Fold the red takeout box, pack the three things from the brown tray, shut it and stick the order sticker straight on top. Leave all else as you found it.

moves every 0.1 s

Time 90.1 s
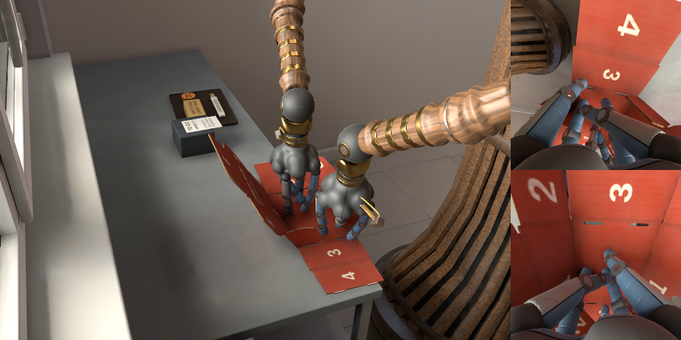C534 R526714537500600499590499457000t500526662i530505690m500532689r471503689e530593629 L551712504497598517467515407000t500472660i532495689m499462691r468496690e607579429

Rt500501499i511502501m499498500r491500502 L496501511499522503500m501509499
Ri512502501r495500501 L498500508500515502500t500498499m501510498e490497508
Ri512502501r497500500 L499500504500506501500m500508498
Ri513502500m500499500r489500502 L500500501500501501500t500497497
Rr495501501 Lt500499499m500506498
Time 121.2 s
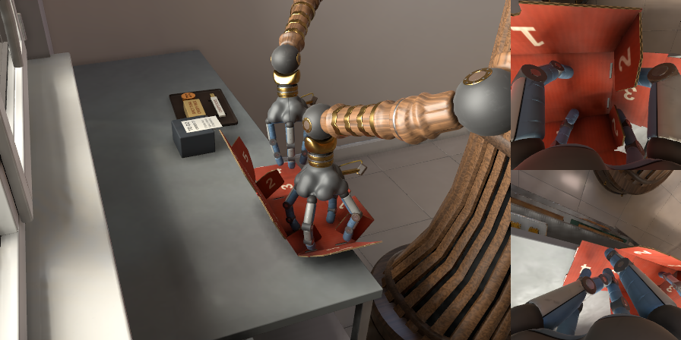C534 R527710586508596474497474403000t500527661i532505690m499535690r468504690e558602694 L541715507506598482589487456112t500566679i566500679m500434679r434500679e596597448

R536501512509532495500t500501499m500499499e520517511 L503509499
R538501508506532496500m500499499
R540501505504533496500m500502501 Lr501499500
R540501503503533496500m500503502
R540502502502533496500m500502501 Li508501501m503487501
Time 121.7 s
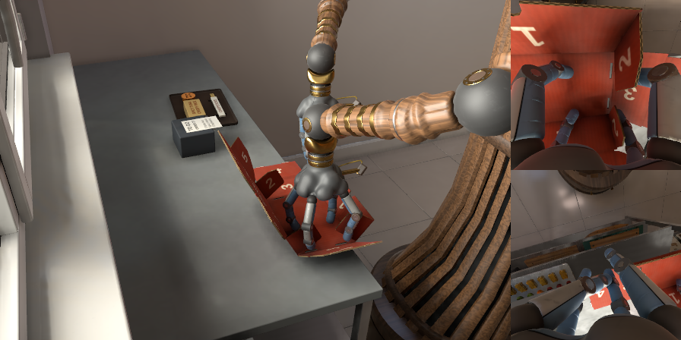C534 R550711591501598481434487426000t500527661i532505690m499539691r468504690e575615701 L541715507506598482589487456112t500566679i566500679m500434679r434500678e596597448

R538502495502529497500m500496499
R534502480501520498500m500494499 Li509501501
R523503471501510499500
R501503472501503499500
R482502478m500495499
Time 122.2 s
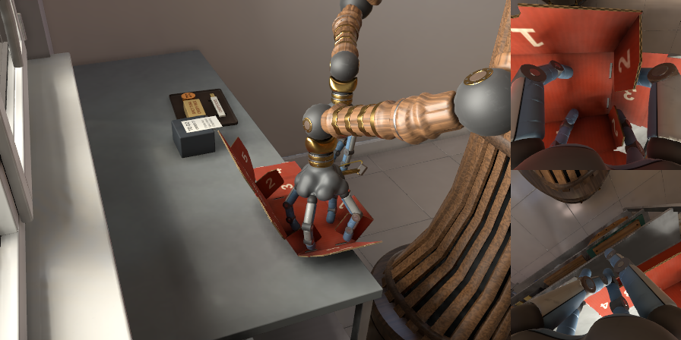C534 R559712581499599483416490446000t500527661i532505690m499536691r468504690e584630694 L541715507506598482589487456112t500566679i566500679m500434679r434500679e596597448

R472500484500498500500m500496499 Lm502487501
R468499488500492500500 Lr500500501
R469498491499483501500
R471498492499476502500
R476497491499471503500t500501499 Lr501500500
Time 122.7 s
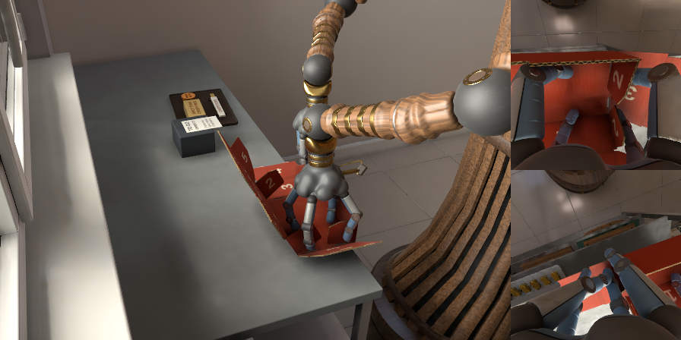C534 R543712575503598483436489424000t500527661i532505690m499535690r468504690e570625686 L541715507506598482589487456112t500566679i566500678m500434679r433500679e596597448

R480496490499468504500m500498499
R484496490499467504500 Li508501502
R486497490499467504500t500500499e470475485
R488499489498467505500e473477484 Lm501486501
R490500487498467506500t500501499e477480483 Lr501500499
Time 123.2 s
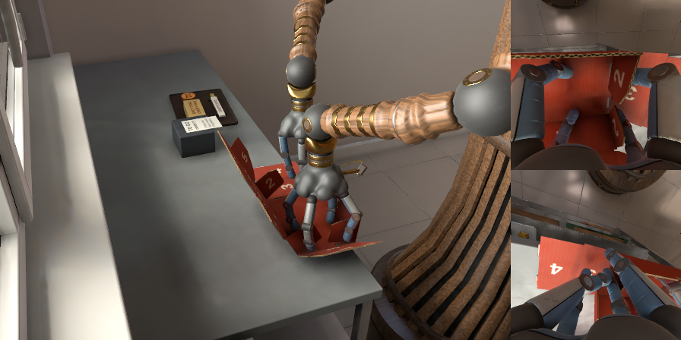C534 R535711570506598484488484402000t500526661i532505690m499534690r468504690e553612679 L541715507506598482589487456112t500566679i566500679m500434679r434500679e596597448

R491500486498468506500e479482482
R493500485498468505500m500501500 Li509502502
R495501484498467505500
R496501484498467505500
R499501483498467504500m500501500
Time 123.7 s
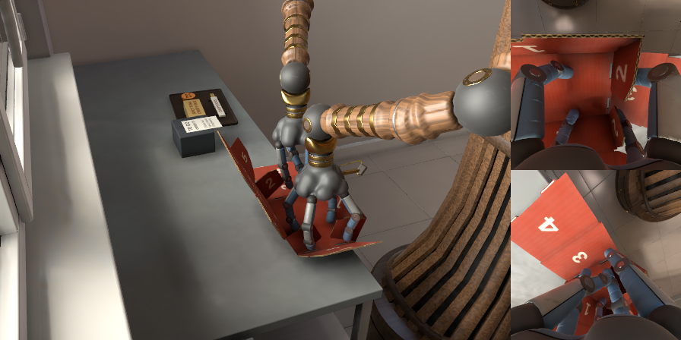C534 R531712561507598484556483419000t500527661i532505690m499535690r468504690e542603668 L541715507506598482589487456112t500566679i566500679m500434679r434500679e596597448

R501501483498467504500
R503501483498468505500t500502499m500497500e486488476
R503500484498471505500m500496500e487487478
R503500487498476504500t500501499m500499501 Lm502485501r500499500
R503500492499483502500t500502498m500496500
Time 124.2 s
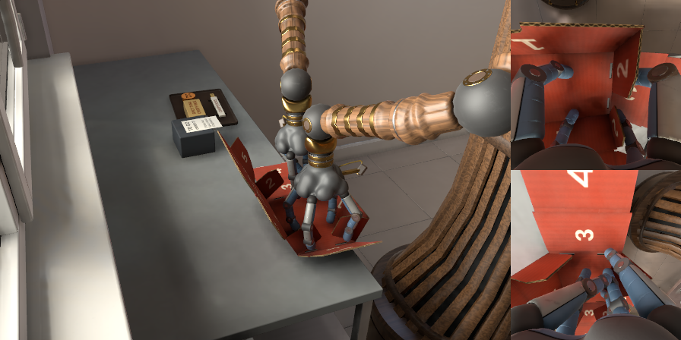C534 R532712552508598485591486460000t500527662i532505690m499537691r468504690e535597657 L541715507506598483589487456112t500566679i566500679m500434679r434500679e596597448

R501500496t500503497m500494499
Rt500502498m500497499 Lm501486501
R501500500499500500500 Li509502502
Rm500498499 Lr500500501
Rt500500499m500495498 Lm500489502
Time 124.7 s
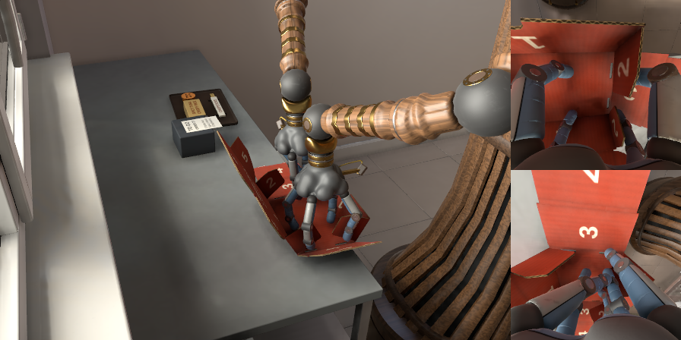C534 R532712552508598484592486464000t500527661i532505690m499535690r468504690e535596656 L541715508505598483589487456116t500566679i566501679m501430678r433500679e596597448

R500499501501503500500m500494498 Li509501502m499491502
R499499504501508499500 Lm499492502
R499500508501515498500t500502499m500495498 Lm499494502
R499500512502522497500t500502499m500495498 Lm499496501
R499499514502526497500m500497499 Li509499501m499498501
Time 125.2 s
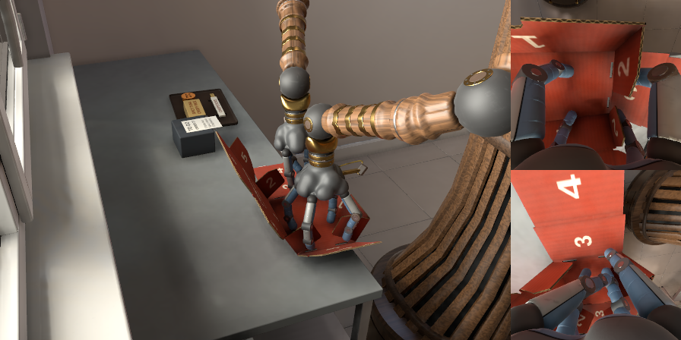C534 R531712555508598484581485444000t500527661i532505690m499531688r468504690e537598660 L541714508505598483589488456119t500566679i567502679m500427679r433500679e596597448

R499499514502528496500t500499500m500501500e510509516 Lm500500501r501499499
R499498515502529496500t500499500m500499500e510508517 Li508499501m500501501
R500497518502528496500t500500499m500499499 Li508498501m500502501
R502497520502528496500t500501499 Lm500504501
R502497521502528497500t500502499m500499500 Lm500505501
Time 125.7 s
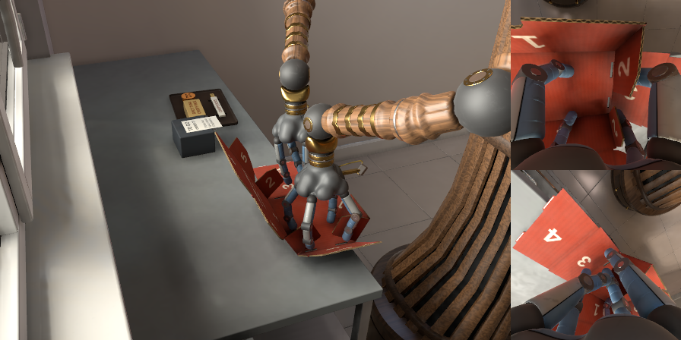C534 R531711566506598484534482407000t500526661i532505690m499532688r468504690e544604672 L541714508505598483589488455119t500566679i566502679m500427679r434500679e596597448

R503497519501525497500t500502499m500501501 Li508497501m500506501
R502498515501519497500 Lm500507501
R502499510501513498500t500501500m500497499 Li508496501m501509501
Rm500495499 Lm501510501
R501500500t500501499m500496499 Li509495501m501511501
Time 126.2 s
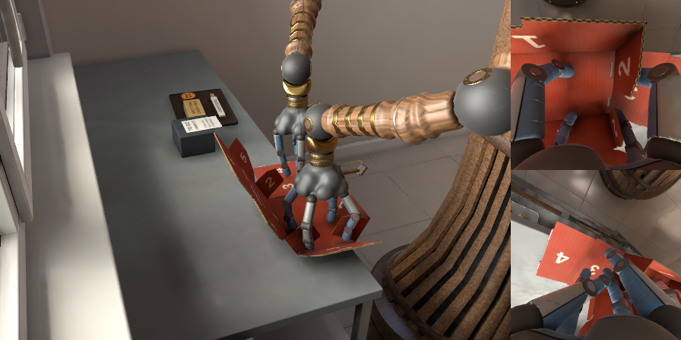C534 R531710572505598483508483402000t500527661i532505690m499533689r468504690e551608680 L541714508504598483589488455118t500566679i566502679m499428679r434500679e596597448

Lm501512500
Rt500502498 Li508494501m501513500r500500501
R501495501t500501499 Li508494501m501512500
R500485507e497489506
R499474511498501499500e501484515
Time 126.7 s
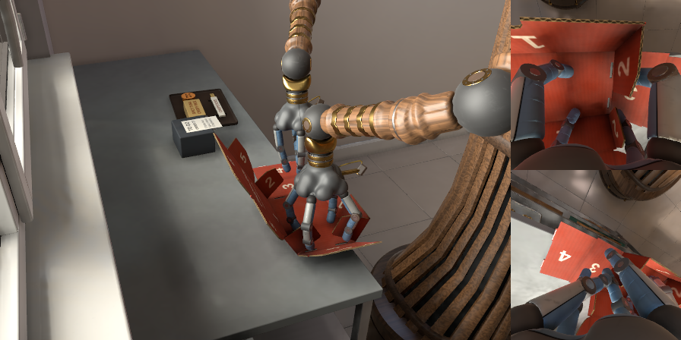C534 R531706574505598483508482402000t500527661i532505690m499533689r468504690e551605682 L541715508506598483588487455108t500566679i567501678m499438679r433500680e596597448

R497464511493504497500e510486526 Li508494501m501504500r501500499
R495460505485508492500 Lm502502500
R492462496473512485500 Lm502500500
R488465488465515480500 Li508494502
R486467484463515477500 Lm502499501
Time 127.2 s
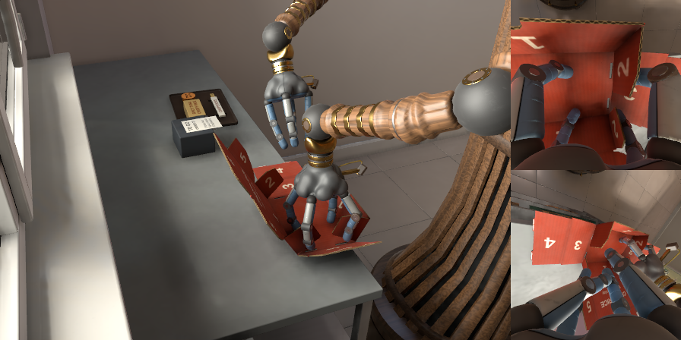C534 R528687573518583447484449415000t500527661i532505690m499533689r468504690e567609699 L541715508506598482588487455108t500566679i567500678m499438678r434500679e595597448

R486467482464514475500 Lm502498501
R487467482465512473500
R488470482466509474500 Lm503497501
R491476485472506478500t500500499e518541466 Lm503496501
R494483489480503484500e508525474
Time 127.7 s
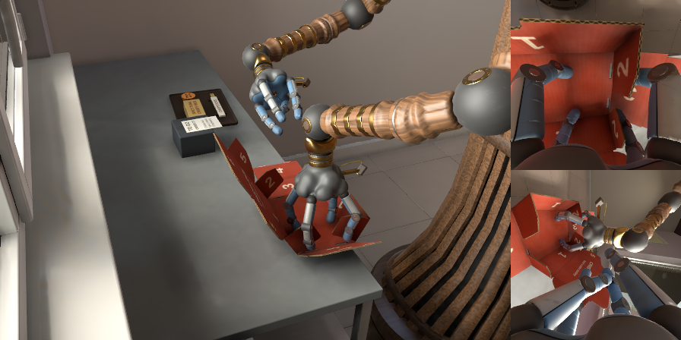C534 R521667562530521407439429465000t500527661i532505690m499533689r468504690e585635688 L541715507506598482588486455109t500566679i567500678m500437678r434500679e595597448

R497492494490502491500t500500499m500498499 Li508495502m503495501
Rt500501499 Lm503494501
R501500499499500500500 Lm503493501
Rt500502499m500499500
Rm500500501 Lm503492501
Rm500499500 Li507496502
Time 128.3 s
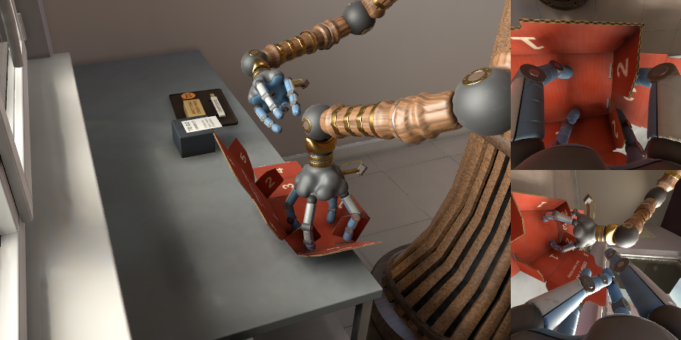C534 R520665562530514405436430470000t500527661i532505690m499534689r468504690e586639685 L541715507506598482588486456109t500566679i567499678m500437678r434500679e595597448

Rt500501500m500497500 Li507496502m503491501
Rt500490507i507500500m500504500r493499501 Li507496502
Rt500457524i529498501m500526502r471498502 Li507496503m503490502
Rt500419529i548497499m501546500r445497498
Rt500393513i566496490m501566490r437497491 Li507497503m504489502
Rt500408494i547497490m501548490r457498491
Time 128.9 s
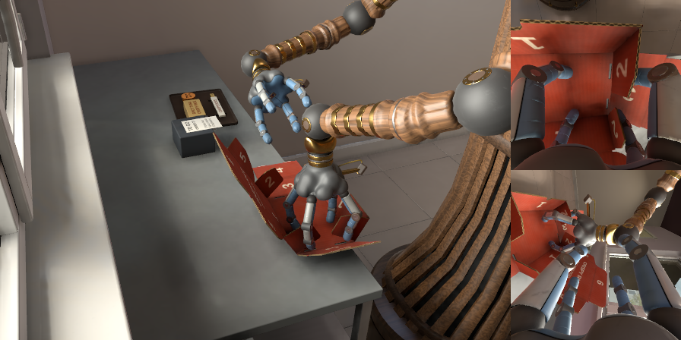C534 R520665562530514406436430470083t500464690i567503691m499567691r429501691e586639685 L541714508506598483589486456112t500566679i567499679m500435679r434500679e595597448

Ri532498490m500532490r471499490 Li507498502m503491501
Rt500478492i514499494
Rt500494497
Rt500500499i501500499m500501499r498500499 Li507499501m502494501
R501501498t500507499i494500499m500494499r506500499 Li506499501
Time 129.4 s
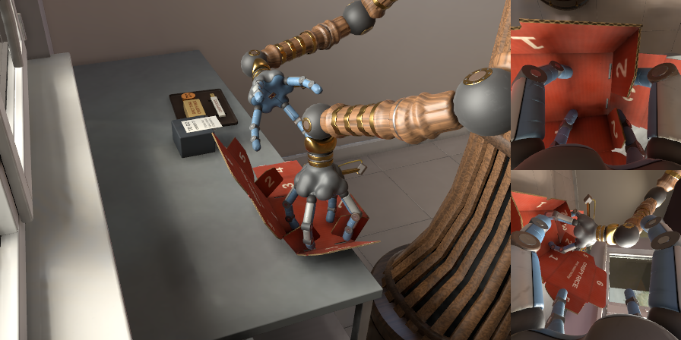C534 R520665562530514406436430470195t500391679i609500679m500609680r391500679e586639685 L541714508506598483589487456115t500566679i567499680m501431679r434500679e596597448

R500502496500500499500t500513500i489500500m500489500r512500500 Lm501495501
R499504495t500512500i489500500m500490499r510500499
R498505495501500499500t500508500i489500500m500490499r510500499 Li506500501m501496501
R498506494t500505500i489500500m500490500r510500500 Lm500496501
R498507493501500499500t500504500i489500500m500488500r512500500 Li505500501m500497501
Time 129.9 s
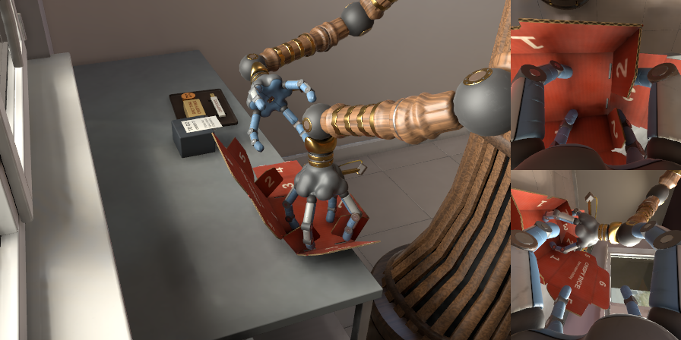C534 R519668559530514406434431469166t500407679i592500679m500592679r408500679e584639682 L541714508506598483589487456114t500566679i567499679m501432679r434500679e596597448

R497508492501500498500t500506500i489500500m500488500r512500500
R496509492501501498500t500507500i490500500m500490500r511500500 Lm500497501r500500501
R497510491501501498500t500508500i496500500m500495500r505500500 Li505500501m500498501
R496511491501500498500t500508500i496500500m500497500r503500500
R496511490500500498500t500498500m500497500r503500500e489499489 Lm499498501
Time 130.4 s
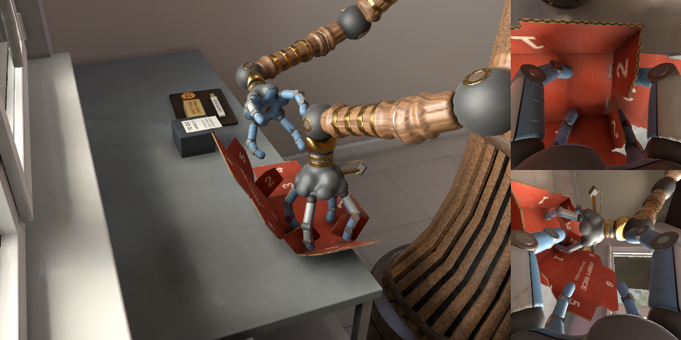C534 R517673555531514406432434468142t500418679i580500679m500579679r421500679e580640677 L541715508505598483589487456114t500566679i567499679m501432679r433500679e596597448

R496511490501500498500t500504500i485500499m500485499r515500499e490499489 Lr500500499
R497511491501500498500t500502500i499500500m500499500r501500500e492500489 Lm499499501
R498510492501501497500t500505500i503500500r496500500 Li505500501
R499510494501501497500r493500500
R500509495501500498500m500503500 Li504500501r501499500
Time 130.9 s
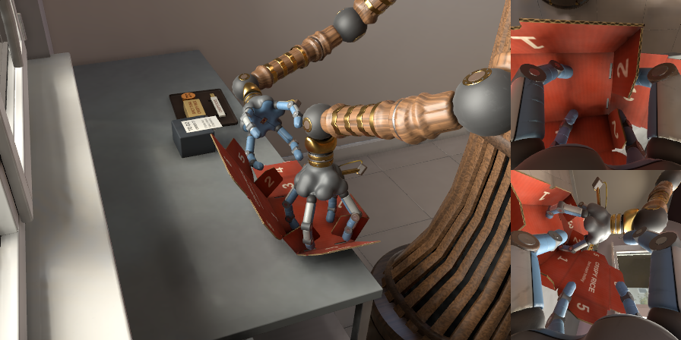C534 R515680551531513406428438468136t500421679i577500679m500577679r423500679e577641672 L541715508505598483589487455114t500566679i567500678m501432679r433500679e596597448

R501508496501500498500 Lm499500501
R500508496502500498500
R500506496501500498500
R500504497 Li504500502
R501504498501500497500 Lm499500502r502500500
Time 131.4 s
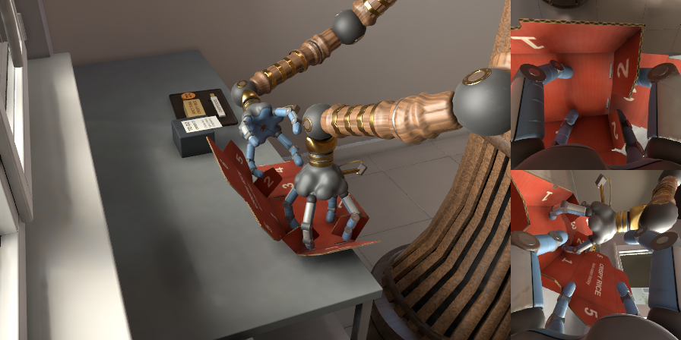C534 R515684549532513406426441467136t500421679i578500679m500577679r422500679e576641669 L541715508505598483589488455114t500566679i567500678m500433679r433500679e596597448

R502503497503500494500 Lm499501502
R507501499
R513499503500500501500e508502508
R517498505499500503500r498497500e513504510 Lr501499500
R518498506r497496501e514504509
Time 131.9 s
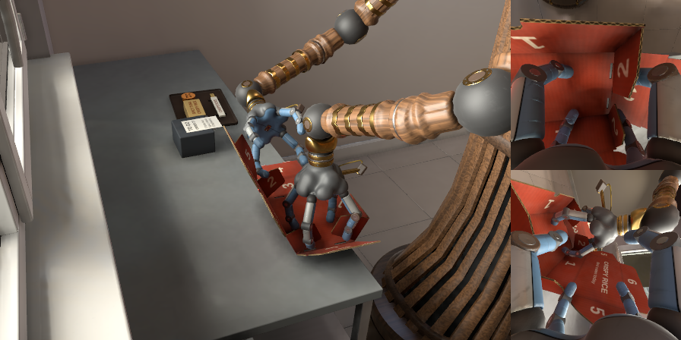C534 R519684550532514406425444466136t500421679i578500679m500577679r423502679e579642672 L541715508505598483589488455113t500566679i566500679m500433679r434500679e596597448

R518499505e513504508
R517501505r498497500e512504508 Lm498501501
R515503504499500501500e511504505 Lr500499500
R512504503498500505500r498496500
R510505503498499508500r498496500 Lm499502500
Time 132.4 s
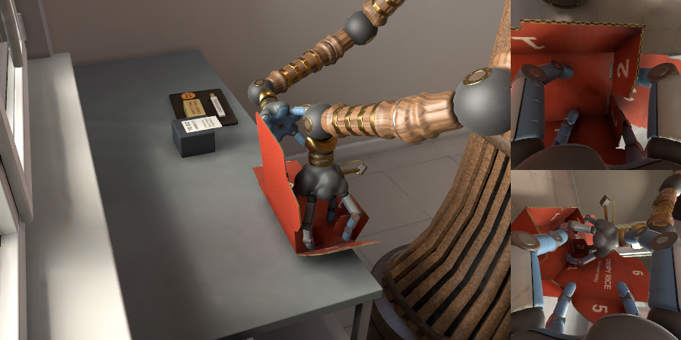C534 R527685553530514406427440468137t500422679i578500679m500578679r422500679e587645676 L541715508505598483589488455113t500566679i566500679m500433679r434500679e596597448

R508506502497499509500
R505504500498500506500r498498499
hold
R501502499r498499499 Lr499500500
Rt500496500 Lm499503501
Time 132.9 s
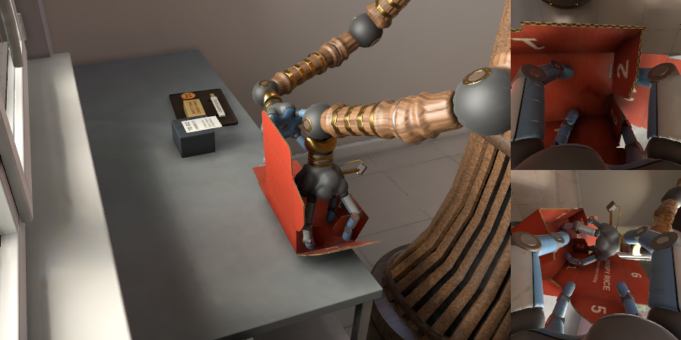C534 R529686554530514406433432469133t500425679i578500679m500578679r422499679e591646676 L541715508505598483589487455113t500566679i566500679m500433679r434500679e595597448

Rt500499499i499500500m500499500r500499500
R500503500t500505499i493500500m500493500r506500500
R500504500501500499500t500511500i488500500m500488500r512501500
R499504499502501499500t500512500i488500500m500488500r512500500 Lm499503501
R499504499502501500500t500511500i488500500m500488500r512500500
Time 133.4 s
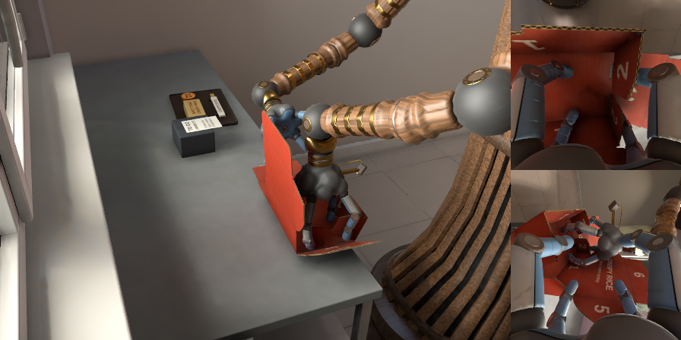C534 R529687554530515406432434468116t500434679i569500679m500569679r431500678e590646676 L541715508505598483589487455113t500566679i566500679m500433679r433500679e596597448

R499504498502500501500t500505500i495500500m500495500r505499500 Lm499503501r501499501
R499504498503500501500t500503500i495500500m500495500r505499500
R499504498503500501500
R499504498503500501500t500511498i483500497m500483497r514499498
R500505497503500501500t500517496i473500493m500473493r524499494 Lm499504500r501500499
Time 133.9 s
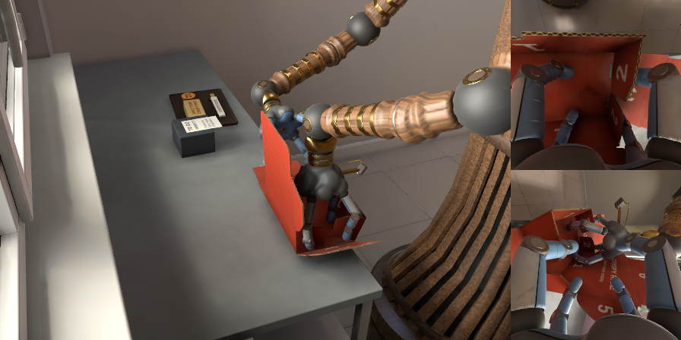C534 R528690553529520407434434465091t500446678i557500678m500556678r446501678e588645677 L541715508505598483589487455113t500566679i566500679m500433679r433500680e595597448

R500505497503500502500t500511497i479500495m500479495r518499495
R499504498503500502500t500489503i511500503m500511503r489500503 Li505499501
R500504498503500502500t500484504r481500505e492495501 Lr501500500
R501504498t500482504r480499505
R502499500499500499500t500484503r484499503 L500500500500500500500
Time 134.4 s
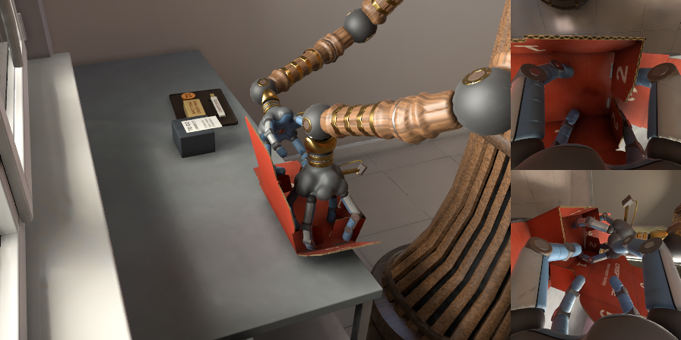C534 R527692553529526408436434461085t500451677i555500679m500555679r453502677e586643678 L541715508506598483589487455111t500566679i566501678m499435678r433500679e595597449

Rt500483502r482498503
R502502498t500485502r482497502 L501500499m501499501
Rt500487501m500501500r482497502 Li500499500m501498500
Rt500488501r481496502 Li499500500m501498500
Rr480496502 Li498500500
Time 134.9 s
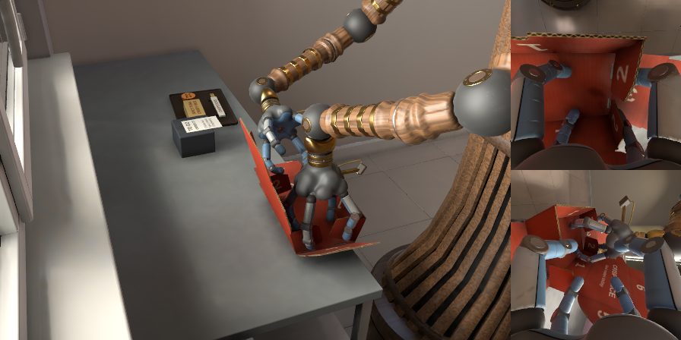C534 R526690553529525408435435462096t500442679i557500679m500557679r448502678e586643678 L541714508506598483589487455111t500566679i569499679m500435679r434500679e596597448

Rt500489501r480495502 Li498501500m500499500
R503507498r479495502 L501501499
R504512496501501503500r478495502 L501505499i498501500
R504517495502501505500r477494502 L501508499i498501500m500499500r502499500
R504517496r475493502 L501508498r502499499
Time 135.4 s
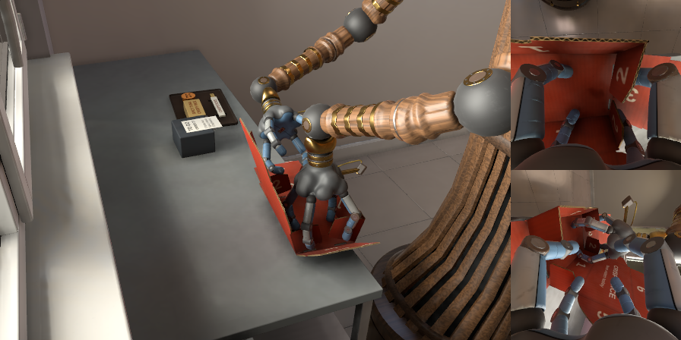C534 R527691553529527408437433461092t500446678i557500679m500558679r449503677e586642678 L541715508506598484589487455111t500566679i567500679m499435679r434500679e596598448

Rt500483503r472492503 Li498500500m502497500
R503514496500501500500t500480503r469491503
Rt500478504i501500500r466491504
Rt500473503i503500500m500503500r460490502 Li498499501m503496501
Rt500471503r457490502 Lr499500500
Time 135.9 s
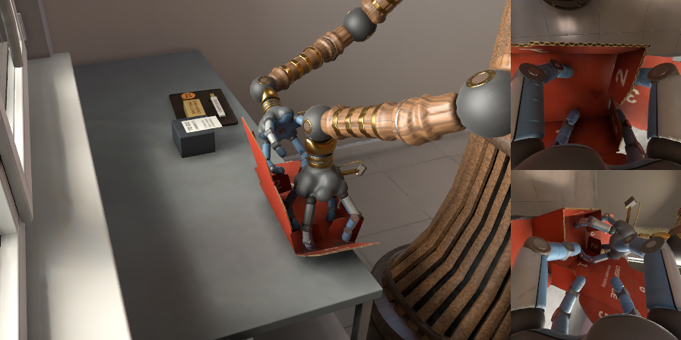C534 R527692553528529409438433459089t500450677i558500679m500558679r452503676e585642678 L541715508505599485589488455111t500566679i567501678m499436678r435500678e596598448

Rt500469503r455489502 Li498499502m503495502
Rt500468502r452489501 Lr499500501
Rt500467502i501500500r450489500
R505515496t500467501r448489499 Lm504495502
Rt500467501r447489499 Li498498501
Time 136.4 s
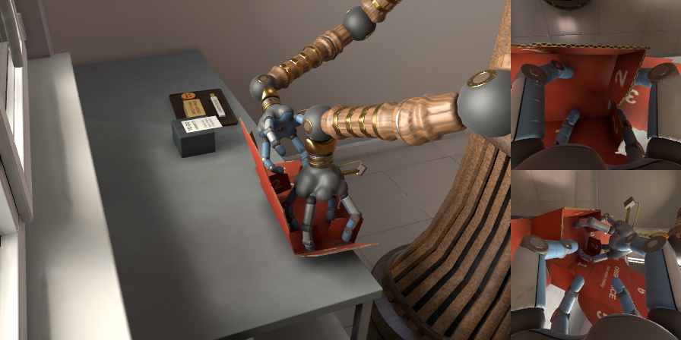C534 R527691553529530409438433459098t500442678i560500679m500560679r450502677e585642679 L541715508505599485589488456111t500566679i565501679m499435679r433500679e597598448

Rt500469501r445488498 Lm504495502
Rr444488498 Lr501500500
Rt500485500i498500500m500498500r464491502 Lt500501501i502497501m506495501
Rt500505499i490500498m500490498r493496502 Li503497501m507495501
Rt500517497i480500495m500480495r509497498 Li505496501r502499500
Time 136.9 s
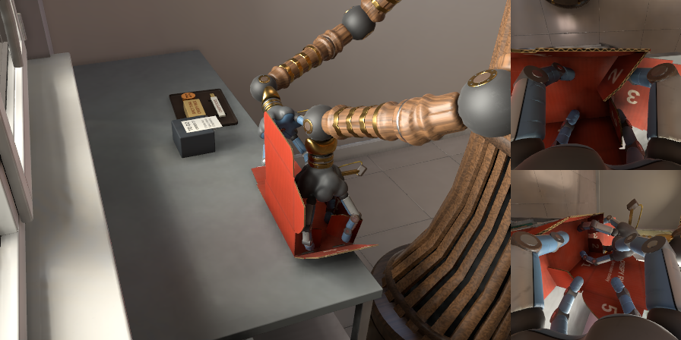C534 R528694553529531409438434457113t500425680i557500679m500557679r449502677e585642678 L540715508504599485589489456113t500567679i562498679m498434679r433501679e597598448

Rt500532494i471500491m500472491r521497494 Li506500501m507495501
Rt500525494i477500492m500477492r518497494 Lt500499499i506500501m507495501
Rt500510498i497500499m500497499r503499499
R502498500499500500500t500496502i512500505m500512505r489500504 Li506501501m506495501r501499499
R501499500t500490503i517500506m500517506r483500505
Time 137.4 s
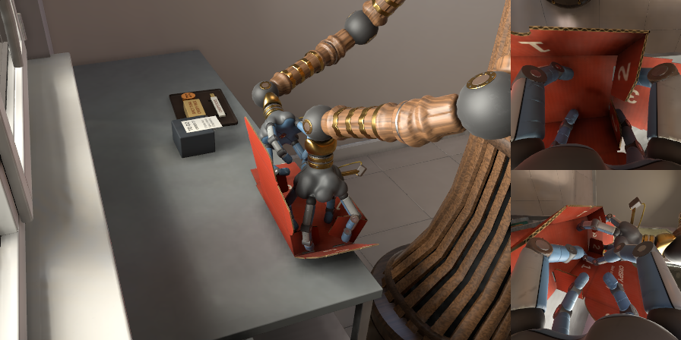C534 R528695552528528408438433460061t500456675i537500673m500537673r464500673e587644677 L540715508504599485589489456113t500566679i564498679m501433679r434500679e597598447

Rt500490503i515500504m500515504r484500504 Li506502501
Rt500492502i511500502m500511502r485500504 Li506502501
Rt500494502i508500502m500508502r484499505 Li507502501r499500500
Rt500496501i506500501m500506501r483499504 Li507503501m504496501
Rt500497500i505500501m500505501r482499504
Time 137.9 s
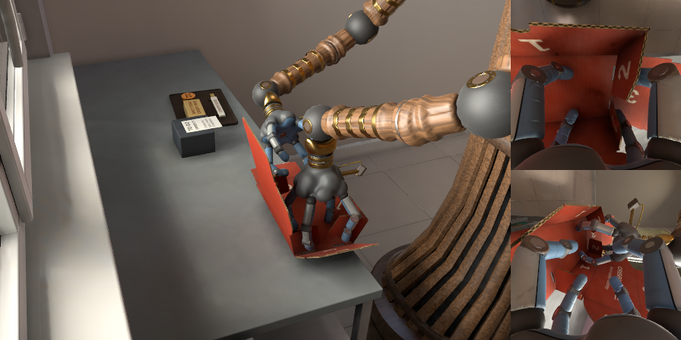C534 R528694552528528408438432461091t500443679i554500678m500554678r460501674e587644677 L540715508505599485589489456113t500566679i565498678m501433679r434500678e597598447

Rt500498500 Li508503501
Ri503500500m500503500r482499504 Lm503496501
R499501500t500508500i488500500m500488500r495498504 Li508504501
R499492500t500515498i477500496m500477496r505498501
R499481501t500522494i467500490m500467490r518498495 Li507504502r500500501
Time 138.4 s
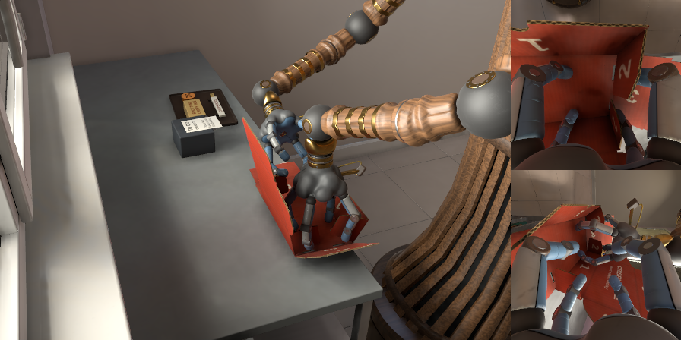C534 R528693552528528408438432461077t500450678i546500678m500547678r458500677e587644678 L540715508505599485589489456113t500566679i567500678m501434679r434500678e597598447

R497475509497500499500t500521492i469500487m500469487r526500489 Lm502496501
R493476519493500498500t500493503i514500504m500514504r486500504 Li505502502
R488487529489500497500t500486506i524500509m500524509 Lr501500500
R488499529489499497500e501505492 Li504501501m500496501
R494502515493499499500e497502494 Li504501501
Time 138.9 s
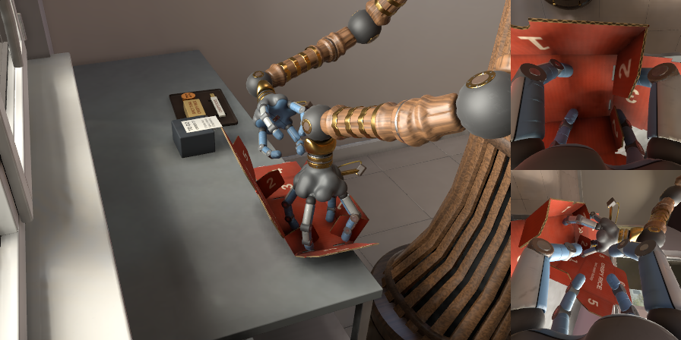C534 R523684563528514405435430470075t500452679i546500678m500547678r453500678e590644679 L540715508505599485589489456113t500566678i568501679m502434679r433500679e597598447

Li503501501m500496501r502500499
R502500498 Li503500501m499496501
hold
hold
L501500500500500500500i502500501
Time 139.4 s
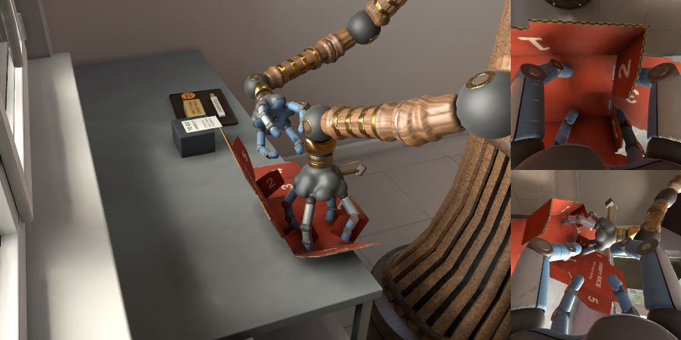C534 R522684564529512405435430471079t500451679i549500679m500549679r451500679e589645679 L541715508505599485589489455113t500566678i568501679m501434679r434500678e597598447

Lm499496501r501499500
L501500499i500499500m499498500r500499500
Li498499499m499501500
Li497499499m499502500
Lm499503500
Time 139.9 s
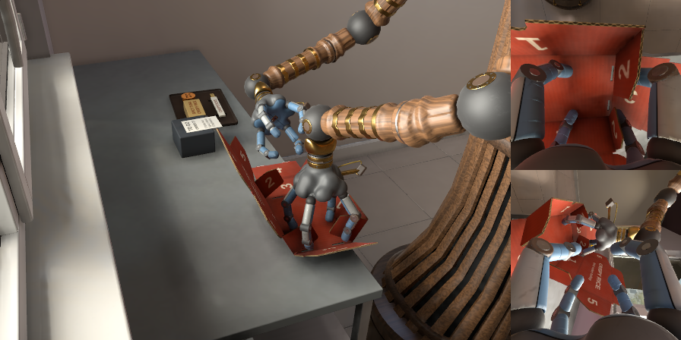C534 R522684564529512405435430471079t500451679i549500679m500549679r451500679e590645679 L540715508505599486589489455115t500566678i567500679m500431679r434500678e597598447

Lm499503500r499500501
R501499500 L501501500m499503500
R499497504499500499500 L501504500
R496496509497500499500 L501506500r501500500
R493499515495500499500 L502507499m500501500
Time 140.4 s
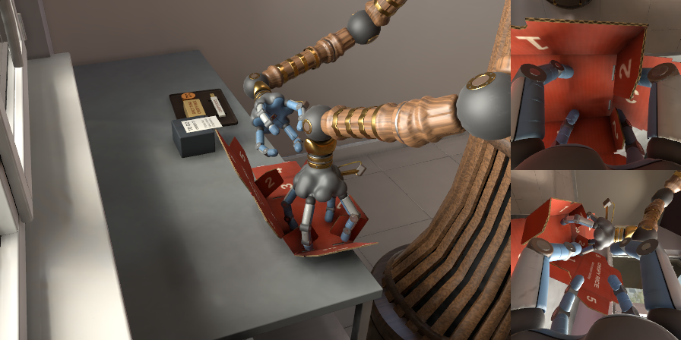C534 R521683566529510405435430472079t500451679i549500679m500549679r451500679e589644679 L540715508504599486589490455112t500566678i566501678m499434679r433500679e597598447

R492502518494500498500
R495501512495500498500 Lm502500501
R499500503 Lr502500499
Li501498501
Lm503499501
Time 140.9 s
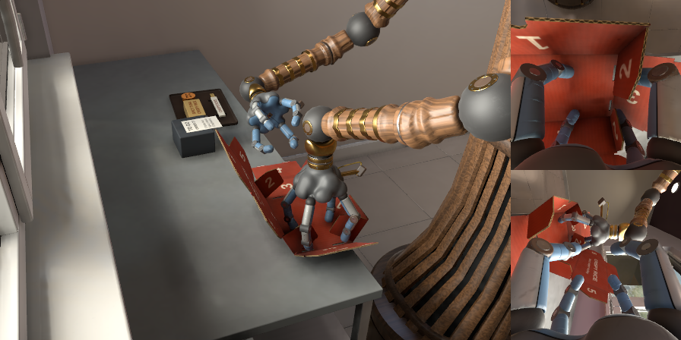C534 R519684571529503404433429477079t500451679i549500679m500549679r451500679e589645676 L540715509504599487589491455111t500566678i566501678m499435678r434500679e598598447

Ri501500500 Li501497501
Rt500489502i512500502m500512502r489500502 Lr501499500
Rt500462503i540500502m500540502r460500502
Rt500433492i567500494m500567494r433500494 Lm503499501
Rt500435483i570500483m500570483r430500483 Li501496501
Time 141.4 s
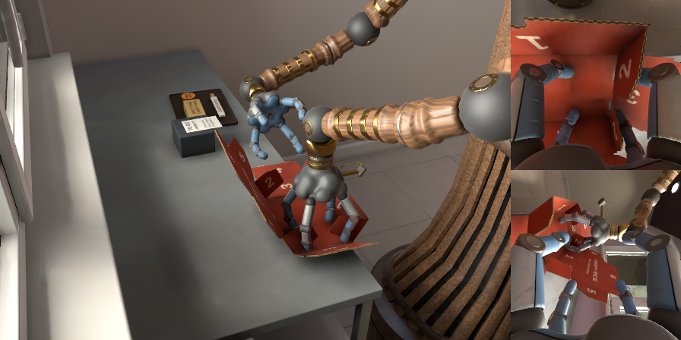C534 R519684571529503404433429477158t500410681i588500682m500588682r412500682e589645677 L540715508504599487589491455112t500566678i566501678m499435678r434500678e598598446

Rt500454479i551500480m500551480r449500480 Li501496502m504499502
Rt500478486
Rt500489492i510500493r490500493 Lm504498502
Li501496501m504498501
Lr500500501
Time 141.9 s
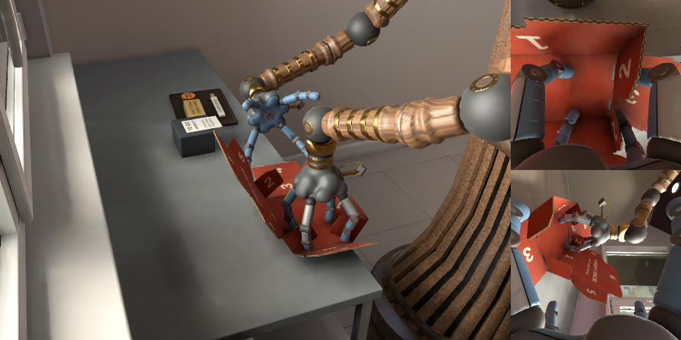C534 R519684571529503404433429477195t500364661i638500662m500638662r362500662e589645677 L540715508504599488589491455112t500566678i566501679m499434679r434500678e598598446

hold
Li501495501
hold
hold
R503504495499500501500 L502506499m505498500
R506510489498500501500e497503490 Lr500500499
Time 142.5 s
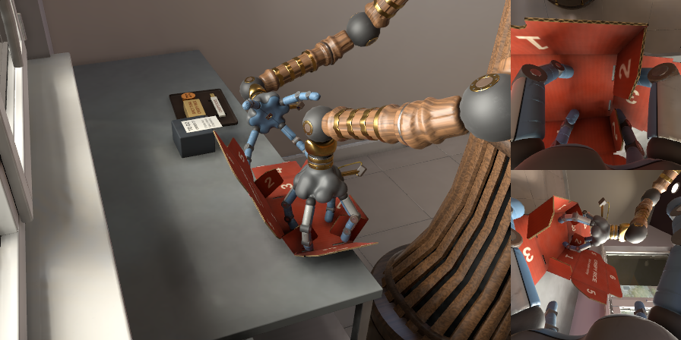C534 R519684571529503404433429478195t500363659i638500662m500638662r362500662e589646676 L540715508504599488589491455112t500566678i566500679m499434679r434500679e598598446

R510517483496500501500e497507484 Lm505498500
R511521480495500501500 Li501495500
R511519481496500501500 Lm504498501
R508514486497500501500
R505508492498501501500 Lm503498501
